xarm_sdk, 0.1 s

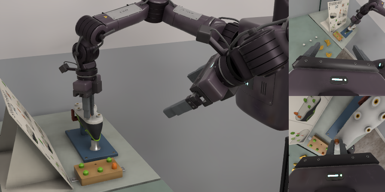R 546 -322 150, 0 0 -100, -64 -77 0, 16. L 457 206 376, 36 -76 -55, -72 -60 36, 110. Base. Camera 808 945 656, -32 -89 -33, -94 34 -1
right.set_servo_cartesian([545.8, -322.4, 149.8, 180.0, -0.1, -39.7])
right.set_gripper_position(121)
left.set_servo_cartesian([456.8, 205.7, 376.2, 146.9, -49.2, -23.7])
left.set_gripper_position(850)
base.move(0.0, 0.0, 0.0)

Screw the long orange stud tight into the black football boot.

right.set_servo_cartesian([545.4, -323.3, 150.3, 179.8, -0.1, -39.6])
right.set_gripper_position(245)
left.set_servo_cartesian([456.7, 205.4, 376.3, 146.9, -49.2, -23.8])
